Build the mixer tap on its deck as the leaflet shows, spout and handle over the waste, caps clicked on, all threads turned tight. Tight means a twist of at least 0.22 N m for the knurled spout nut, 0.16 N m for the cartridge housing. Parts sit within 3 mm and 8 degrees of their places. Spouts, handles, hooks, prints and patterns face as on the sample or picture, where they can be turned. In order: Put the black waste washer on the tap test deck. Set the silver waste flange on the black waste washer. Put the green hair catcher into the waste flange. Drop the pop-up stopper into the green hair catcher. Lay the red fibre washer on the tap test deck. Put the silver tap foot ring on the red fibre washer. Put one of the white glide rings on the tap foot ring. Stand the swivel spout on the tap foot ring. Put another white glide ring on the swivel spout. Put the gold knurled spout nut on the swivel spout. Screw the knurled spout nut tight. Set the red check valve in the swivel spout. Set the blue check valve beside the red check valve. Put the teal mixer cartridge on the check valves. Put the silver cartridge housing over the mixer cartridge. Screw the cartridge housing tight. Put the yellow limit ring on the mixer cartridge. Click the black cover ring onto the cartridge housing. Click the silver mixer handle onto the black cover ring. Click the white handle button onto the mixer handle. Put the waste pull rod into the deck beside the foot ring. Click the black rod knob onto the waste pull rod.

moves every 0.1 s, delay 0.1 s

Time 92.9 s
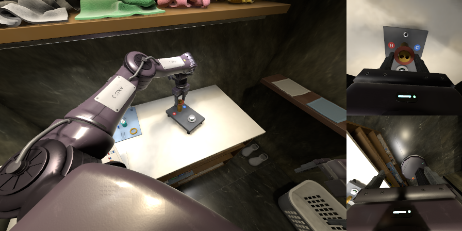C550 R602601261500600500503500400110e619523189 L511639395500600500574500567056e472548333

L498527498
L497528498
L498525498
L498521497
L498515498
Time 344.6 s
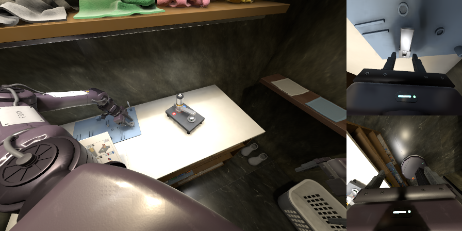C550 R603601261500600500503500400110e619523190 L428663369535594505487499599045e392554304

L500493499498500516500
L500494499498500516500
L500496498498500516500
L500498499499500513500
L500500499499502509500
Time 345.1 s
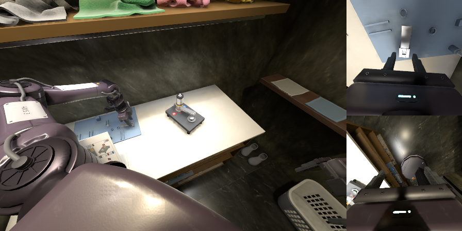C550 R603601261500600500503500400110e619523190 L427660369508600501487500599045e395554309

L500500499499511505500
L500500498500522502500
L500500499500536500500
L499499499500546499500
L500499499500550499500
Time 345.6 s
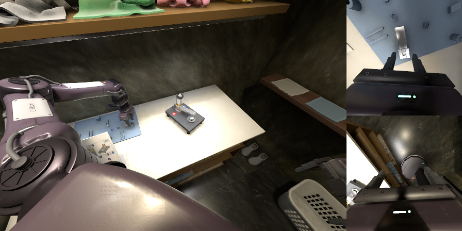C550 R602601261500600500503500400110e619523190 L427661369500600500529500596045e398553312

L500499498500552500500
L501499499501552500500
L501499499500552500500
L500499499500552500500
L500499499500552500500
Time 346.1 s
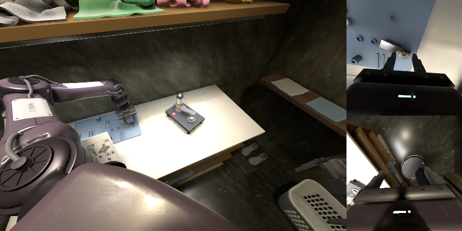C550 R603601261500600500503500400110e619523190 L427661369500600500592500539045e398553312

L500499498500551500500
L500498499500551499500
L500499499500552499500
L500499498500552500500
L500499498500552500500
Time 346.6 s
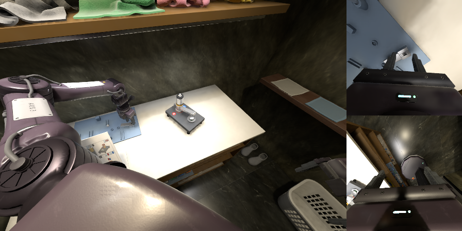C550 R603601261500600500503500400110e619523190 L427661369500600500578499437045e398553312

L500499499500549500500
L500499499500540500500
L500499499500529500500
L500499499500516500500
hold
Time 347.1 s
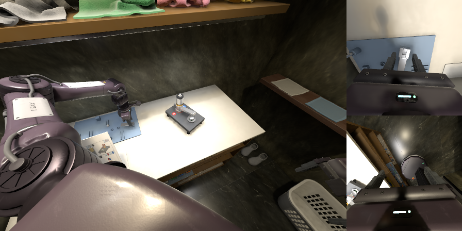C550 R603601261500600500503500400110e619523190 L427661369500600499516499401045e398553312

hold
L501507498501500500500
L501515498501501500500
L500516499
L500511500
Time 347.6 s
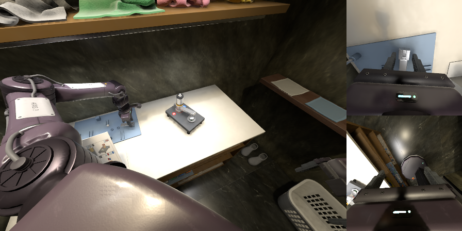C550 R603601261500600500503500400110e619523190 L427665369500600500513500401045e400554314

L500507499
L500504498
hold
hold
L500499499500500499460
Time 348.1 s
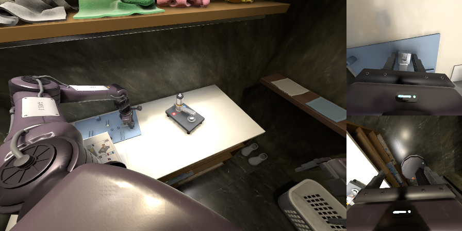C550 R602601261500600500503500400110e619523190 L427668369500600500513500401045e401555314

L500499500500500499460
L500499499500500500460
L501499499
hold
L500499499500500500468
